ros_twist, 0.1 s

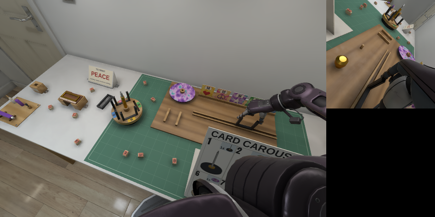R 257 -516 884, -3 -4 -100, 72 69 -5, 53, tips 13 -7 104, 12 81 106, 5 37 56, -8 33 51, -17 33 46. Base. Head -26 54. Camera 115 -36 1427, 53 -25 -81, -44 -90 0

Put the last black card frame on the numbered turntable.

twist: {linear: {x: 0.052, y: 0.040, z: 0.086}, angular: {x: 0.01, y: 0.00, z: -0.13}}
gripper: {position: 0.038}
thumb: {thumb_x: -0.013, thumb_y: -0.002, thumb_z: 0.002}
index: {index_x: 0.000, index_y: 0.000, index_z: 0.000}
middle: {middle_x: 0.000, middle_y: 0.000, middle_z: 0.000}
ring: {ring_x: -0.009, ring_y: 0.008, ring_z: -0.011}
little: {little_x: -0.004, little_y: 0.010, little_z: -0.009}
cmd_vel: {linear: {x: 0.000, y: 0.000}, angular: {z: 0.00}}
head: {pan: 0.00, tilt: 0.00}
